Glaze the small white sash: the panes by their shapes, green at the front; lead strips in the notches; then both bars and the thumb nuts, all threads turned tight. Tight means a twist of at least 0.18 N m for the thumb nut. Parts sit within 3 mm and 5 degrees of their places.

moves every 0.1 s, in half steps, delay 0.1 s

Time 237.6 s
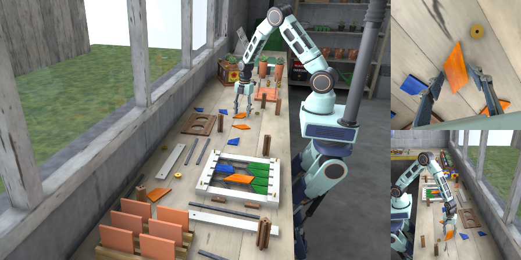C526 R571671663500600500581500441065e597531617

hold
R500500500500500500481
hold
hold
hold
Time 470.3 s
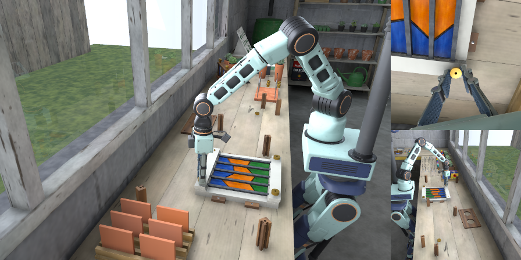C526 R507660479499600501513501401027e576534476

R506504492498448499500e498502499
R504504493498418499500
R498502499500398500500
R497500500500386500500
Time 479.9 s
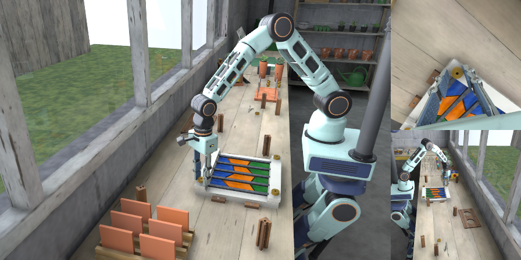C526 R508661478500600500423500564037e566532510

R499500502502386501500
R500500500500388500500
R500500500501388498500e486518543
R500502500501388498500
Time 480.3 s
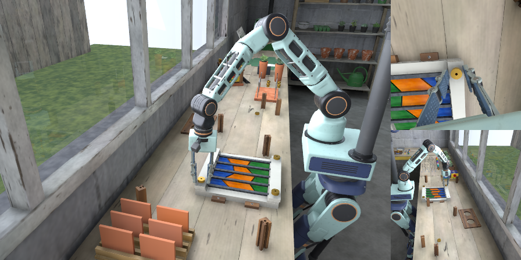C526 R508661478500600500401500485037e564535518

R499500502500386500500
R500500500500386500500
R500500500500388500500
R500500500500386500500
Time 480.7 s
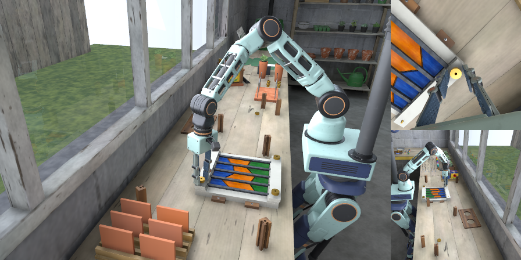C526 R508661478500600500446500416037e561539527

R500500500501386498500
R500500500500388500500
R500502500500390500500
R500502503502398501500
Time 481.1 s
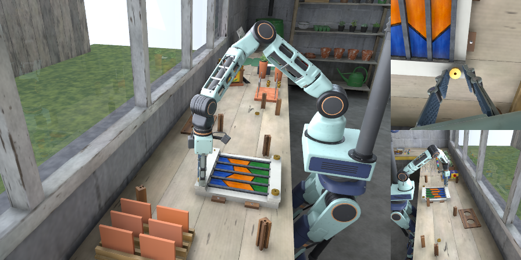C526 R508661478500600500528500404037e559544534

R500500500500412500500
R500500500501448498500
R497500500500482500500
hold
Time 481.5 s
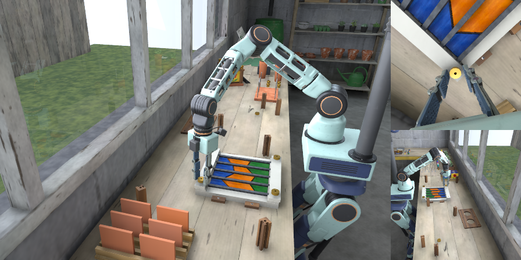C526 R508661478500600500572500431037e557547537

R502500501500500500500
R503500500500504500481
R501500498500524500500
R500500500500548500500
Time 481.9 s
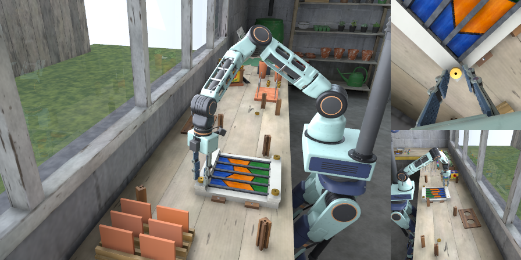C526 R508661478500600500570500429031e558547536

R501500498500578500500
R501500498500602500500e507480475
R501500498497612500500
R501500498499614502500
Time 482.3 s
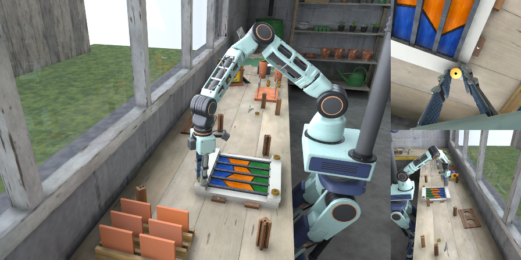C526 R508661478500600500515500401027e559542531

R503500497500614500500
R503500497498616499500
R503500497498614499500
R503500497500612500500
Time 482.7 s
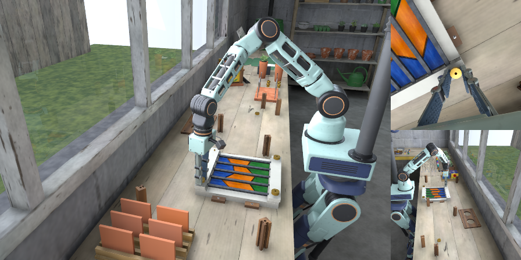C526 R508661479500600500435500424027e562537524

R503500497500614500500
R503500497499616502500
R503500497497614500500
R503500497498614499500
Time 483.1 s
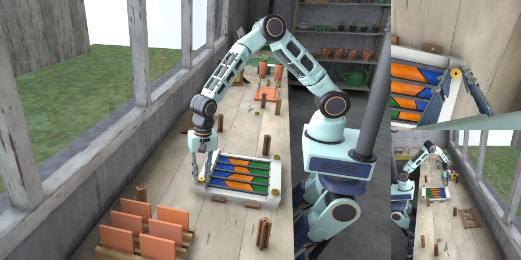C526 R508661479500600500400500499027e565534515

R504500495498612499500
R504500495500614500500
R504500495500614500500
R504500495498614499500
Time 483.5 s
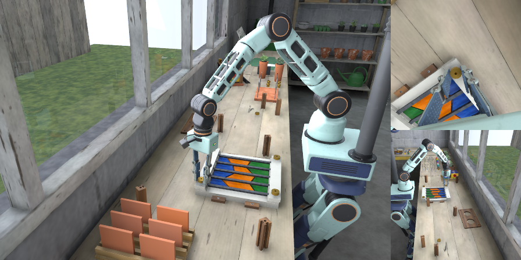C526 R508661479500600500433500574027e567532507

R504500495498614499500
R504500495498612499500
R504500495498612499500
R505500494498614499500
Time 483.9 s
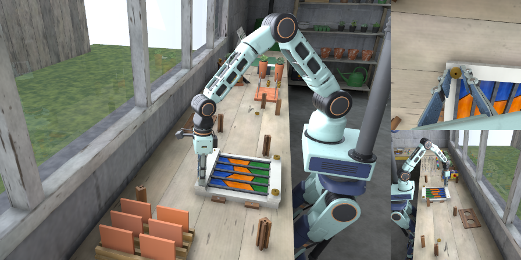C526 R508661479500600500511500599027e569531500

R505500494498616499500
R505500494498612499500
R505502494498614499500
R502502494498614499500
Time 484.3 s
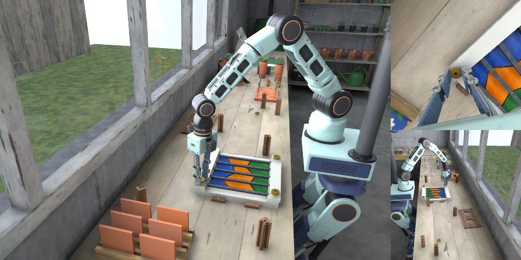C526 R508661479500600500582500557026e571531492

R503502497498614499500
R504502498498612499500
R504502498500614497500
R505502497500614497500
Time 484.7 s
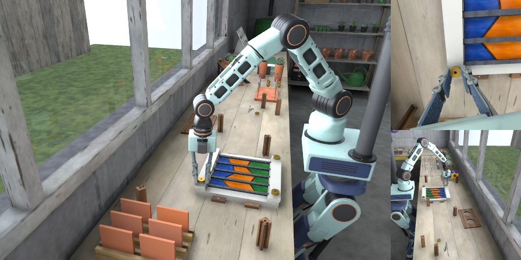C526 R507661478499600500597501475025e573532484

R507502498500612497500
R508502496500612497500
R509502495500604497500
R509502495500590497500
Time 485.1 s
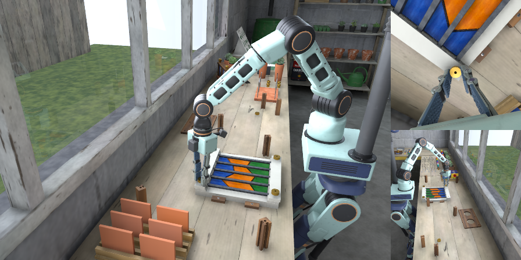C526 R507661479499600500546501411025e576534476

R511502493498552496500
R511502493498518496500
hold
hold
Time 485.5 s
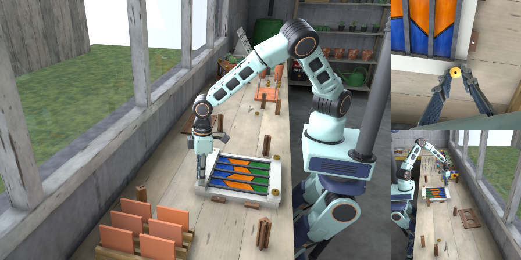C526 R507661479498600501514501401025e576535474

R511502493498474496512
R511502493500446497500
R508502494500418497500
R501502498498396499500
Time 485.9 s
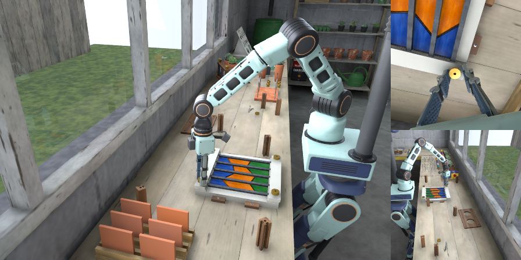C526 R508661478499600501539501408038e576534477

R498500499498386499500
R500500500500386500500
R500500500500388500500
R500500503500386500500
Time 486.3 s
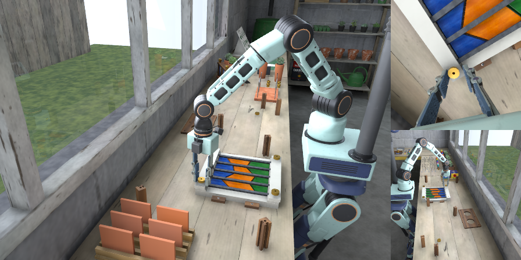C526 R508661478500600500594500467037e573532485

R499500502500386500500
R500500500500386500500
R500498500499386502500
R499498502500386500500
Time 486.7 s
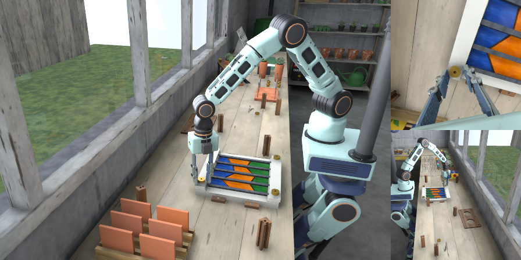C526 R508661478500600500587500550037e571531493

R499500502500386500500
R500502500500388500500
R502500501500386500500
R502500501500386500500
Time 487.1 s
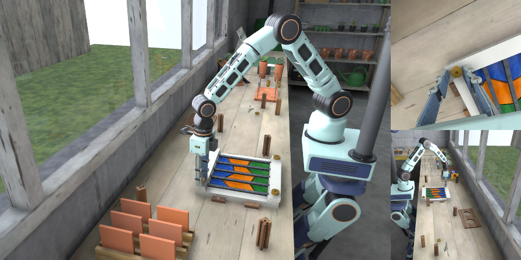C526 R508661478500600500519500598037e569531500

R500500500500388500500
R500500500500388500500
R500500500500386500500
R499500502502386501500
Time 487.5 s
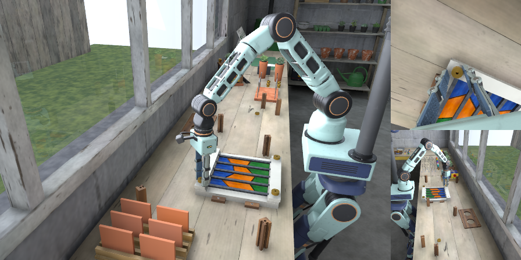C526 R508661478500600500439500579037e567532508

R499500502502388501500
R500500500501388498500
R500500500501388498500
R499500502500386500500
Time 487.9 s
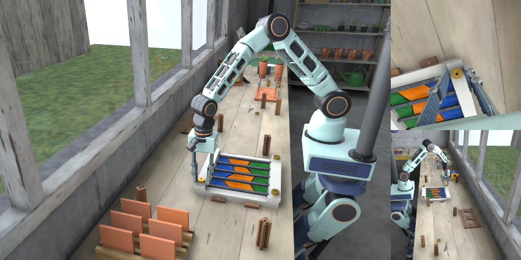C526 R508661478500600500400500506037e564534516

R500500500500386500500
R500500500500386500500
R500502500500386500500
R499500502500386500500
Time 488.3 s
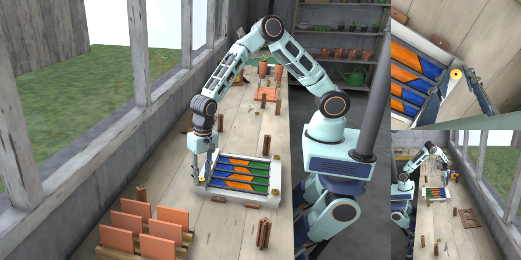C526 R508661478500600500430500429037e562537524

R499500502502388501500
R500500500502386501500
R502500501501386498500
R500500500501388498500
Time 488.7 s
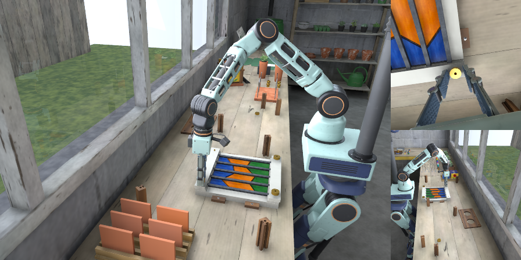C526 R508661478500600500507500400037e559542531

R500500500500396500500
R500502500500410500500
R500500500500448500500
R500500500500482500500
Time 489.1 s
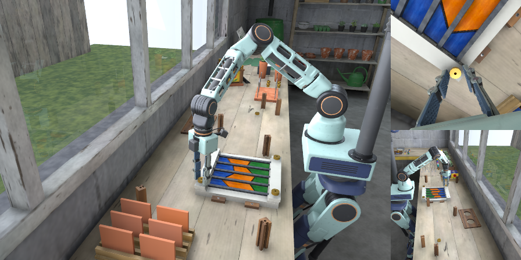C526 R508661478500600500571500429037e558546536

R500500500
hold
R500500500500504500481
R500500500500524500500
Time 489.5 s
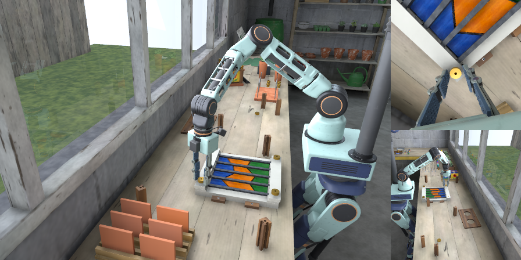C526 R508661478500600500573500431037e558546536

R500500500500550500500e502492491
R501500498500582500500
R501500498498606499500
R501500498497614500500
